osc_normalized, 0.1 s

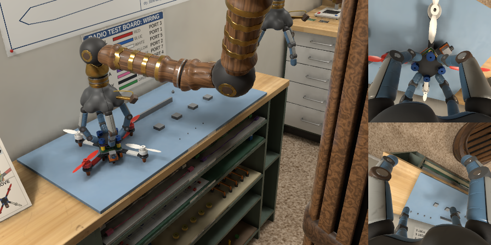R 602 -354 1061, 0 0 -100, 0 100 0, 195, tips 0 -110 179, 109 0 179, 0 109 179, -109 0 179. L 607 356 945, 0 -1 -100, -99 12 0, 62, tips 0 40 179, 43 3 179, 3 -42 179, -38 -2 178. Base. Camera -449 736 1598, 73 -47 -49, -55 -83 -3

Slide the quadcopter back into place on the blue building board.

[0.000, 0.000, 0.000, 0.000, 0.000, 0.000, -1.00, 0.000, 0.000, 0.000, 0.000, 0.000, 0.000, 0.000, 0.000, 0.000, 0.000, 0.000, 0.000, 0.000, 0.011, 0.003, -0.004, -0.002, 0.077, 0.53, 0.000, 0.000, 0.000, 0.000, 0.000, 0.000, 0.000, 0.000, 0.000, 0.000, 0.000, 0.000, 0.000, 0.000, 0.000]
